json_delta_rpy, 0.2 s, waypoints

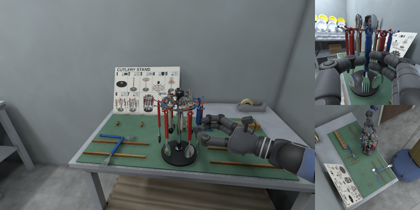R 564 -380 181, 52 85 -2, 85 -52 1, 6, tips 0 -15 159, 15 13 161, -15 13 161. Base. Camera 76 -320 504, 88 16 -44, 15 -99 -5

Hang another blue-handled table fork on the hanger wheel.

{"arm": {"position": {"x": 19.4, "y": -7.9, "z": 0.0}, "rotation": {"roll": -0.3, "pitch": 0.3, "yaw": 14.0}, "grip": 0.00, "thumb": {"thumb_x": 0.0, "thumb_y": 4.2, "thumb_z": -2.9}, "index": {"index_x": 0.0, "index_y": -3.8, "index_z": -2.3}, "middle": {"middle_x": 0.0, "middle_y": -3.9, "middle_z": -2.3}}}
